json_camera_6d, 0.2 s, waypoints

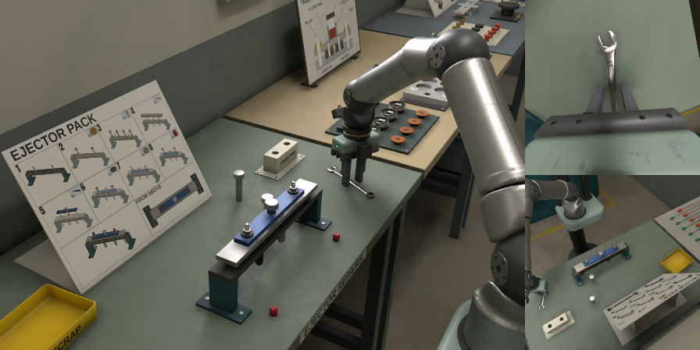R 223 10 1543, -1 87 50, 86 -25 45, 31. Camera 795, 1 -86 -50
{"arm": {"position": [0.223, 0.010, 1.543], "rotation": [-0.511, -0.432, 0.743, 0.859, -0.248, 0.448], "gripper": 0.031}}

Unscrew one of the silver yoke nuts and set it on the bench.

{"arm": {"position": [0.221, 0.001, 1.532], "rotation": [-0.496, -0.436, 0.751, 0.868, -0.240, 0.435], "gripper": 0.031}}
